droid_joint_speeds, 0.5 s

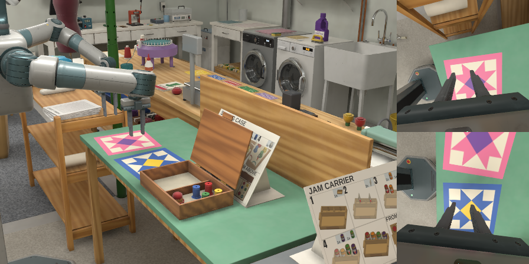R joints 80 22 -96 98 -101 81 -9, 580 -49 139, 0 0 -100, 100 -6 0, 45. L joints 98 46 -123 103 89 -62 -38, 584 308 135, 0 0 -100, 100 -6 0, 45. Torso joints 812. Base. Camera -254 -2060 913, 47 81 -34, 87 -50 0

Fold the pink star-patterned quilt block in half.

[-0.09, -0.44, -0.01, -0.54, -0.03, -0.05, -0.08, 0.65, -0.19, -0.13, 0.07, -0.41, 0.07, 0.07, -0.28, 0.65, 0.000, 0.000, 0.000, 0.000]
